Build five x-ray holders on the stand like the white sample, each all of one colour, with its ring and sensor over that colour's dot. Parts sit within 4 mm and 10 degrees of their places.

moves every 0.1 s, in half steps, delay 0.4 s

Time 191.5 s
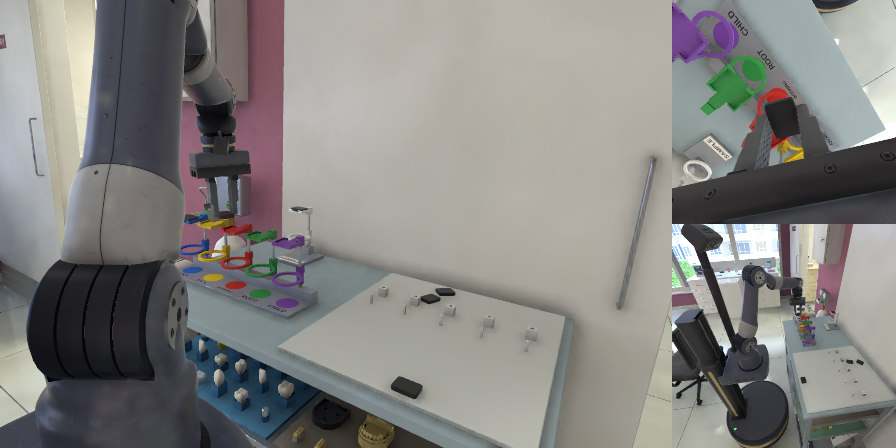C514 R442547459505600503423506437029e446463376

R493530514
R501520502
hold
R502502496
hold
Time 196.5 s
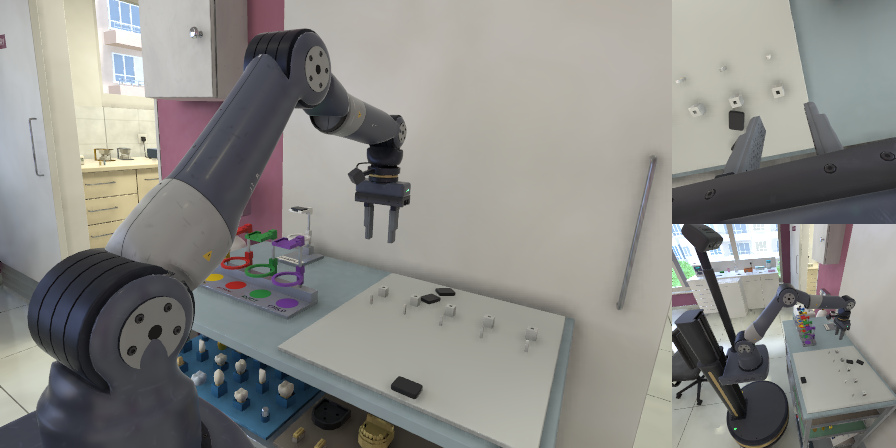C514 R534563463501600499420501560044e487485395

R543568492502514499500
R519552497
R504532499
R499514498
hold
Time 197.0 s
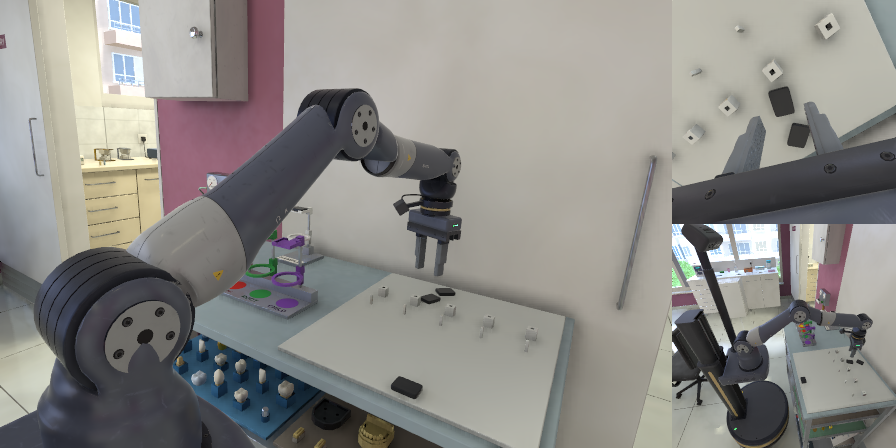C514 R557580459500600500443500582044e502502399

R499498498
hold
hold
hold
R499498498
R497498500
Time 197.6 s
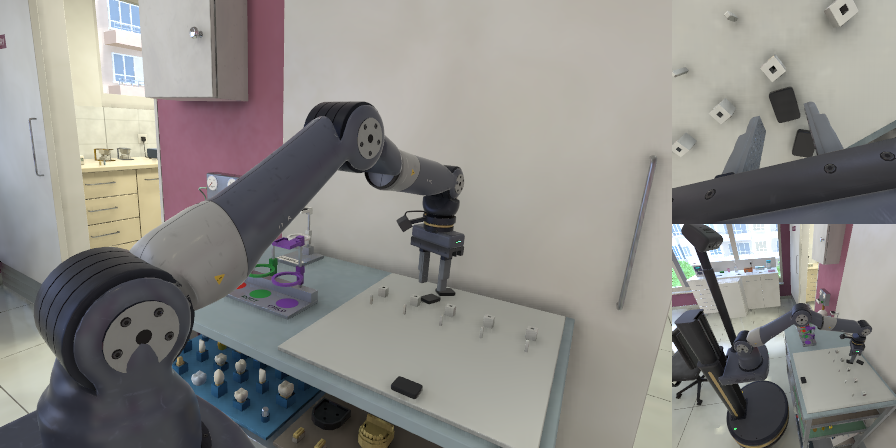C514 R558585459500600500443500582044e503504399

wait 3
R500516497
R500532497
R499536498500502500500
R499530498
R499518498
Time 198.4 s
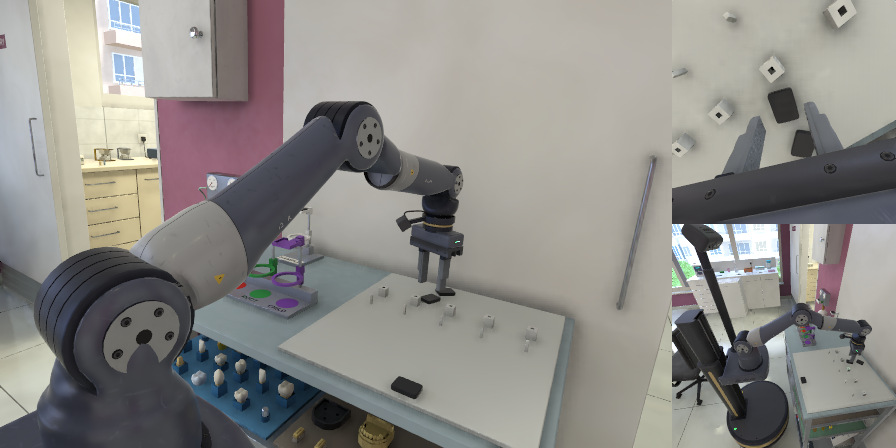C514 R558585460500600500443500582044e503503399

hold
hold
hold
R500498497500500500460
R500498497500500500460
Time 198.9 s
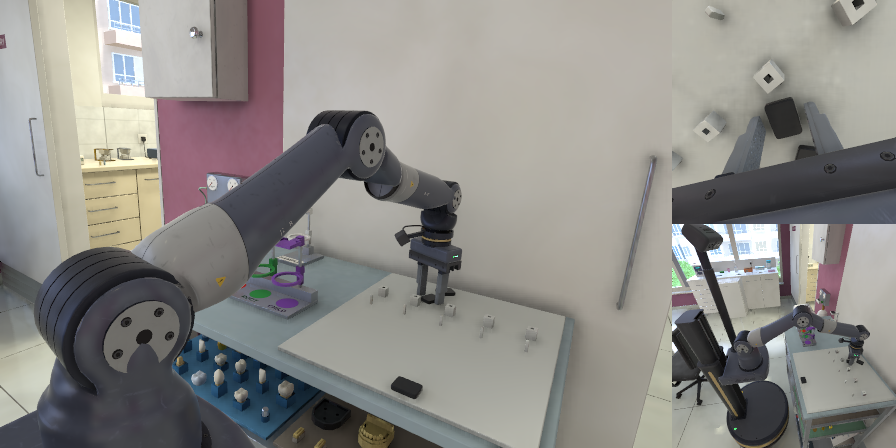C514 R558593460500600500444500583044e504506400

R499498498500500500462
hold
hold
hold
R500490497
R500476497
